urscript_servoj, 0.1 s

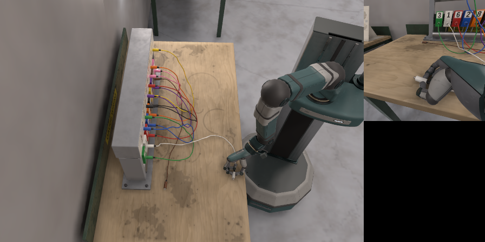R joints 37 65 130 -69 56, 440 -240 -3, 65 13 -75, 21 -98 1, 2, tips 18 34 106, 18 58 107, 7 44 68. Torso joints 703. Base. Camera 1050 -263 1340, -51 -19 -84, -36 93 0
servoj([0.6446, 1.1425, 2.2737, -1.2106, 0.9688])
rq_move(250)
set_thumb([0.018, 0.034, 0.106])
set_index([0.018, 0.058, 0.107])
set_middle([0.007, 0.044, 0.068])
set_torso([0.703])
set_base([0.000, 0.000, 0.0000])

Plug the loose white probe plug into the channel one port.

servoj([0.6431, 1.1404, 2.2768, -1.2083, 0.9716])
rq_move(255)
set_thumb([0.019, 0.042, 0.102])
set_index([0.020, 0.049, 0.103])
set_middle([0.007, 0.044, 0.066])
set_base([0.000, 0.000, -0.0001])
